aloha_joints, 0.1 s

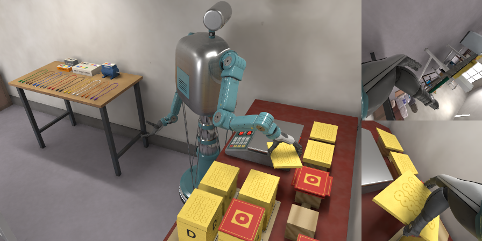R joints -31 26 96 95 66 -91 -43, 43 -685 1013, 2 -3 -100, 91 -42 3, 96, tips 15 -21 118, 22 113 120, 4 113 122. L joints -10 12 -123 27 112 -49 14, -379 236 740, -92 2 39, 39 1 92, 96, tips 15 12 123, 21 -106 124, 4 -106 125. Torso joints 400. Base. Camera -775 -1517 1933, 30 78 -54, 92 -40 -7
[-0.171, 0.208, -2.141, 0.475, 1.959, -0.856, 0.241, 1.00, 0.015, 0.012, 0.123, 0.021, -0.106, 0.124, 0.004, -0.106, 0.125, -0.549, 0.453, 1.671, 1.665, 1.159, -1.593, -0.758, 1.00, 0.015, -0.021, 0.118, 0.022, 0.113, 0.120, 0.004, 0.113, 0.122, 0.400, 0.000, 0.000, 0.000]

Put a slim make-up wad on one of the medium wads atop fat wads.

[-0.171, 0.208, -2.141, 0.475, 1.959, -0.856, 0.241, 1.00, 0.015, 0.012, 0.123, 0.021, -0.106, 0.124, 0.004, -0.106, 0.125, -0.606, 0.453, 1.768, 1.569, 1.137, -1.567, -0.763, 1.00, 0.015, -0.019, 0.118, 0.021, 0.109, 0.122, 0.004, 0.111, 0.123, 0.400, 0.000, 0.000, 0.000]
